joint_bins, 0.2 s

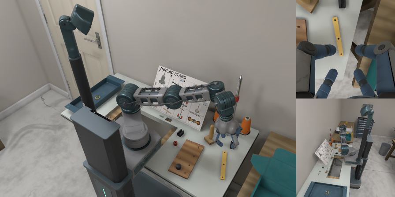R joints -48 122 69 9 54 93 -6, 274 -416 221, 9 -16 -98, -54 -84 9, 60, tips 0 -40 157, 40 0 158, 0 39 157, -39 0 158. Torso joints 579. Base. Camera -571 -647 1206, 58 50 -65, 60 -79 -7

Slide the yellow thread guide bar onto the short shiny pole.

145 121 142 132 117 124 118 95 128 128 128 128 128 128 128 128 128 128 128 128 128 128 128 128
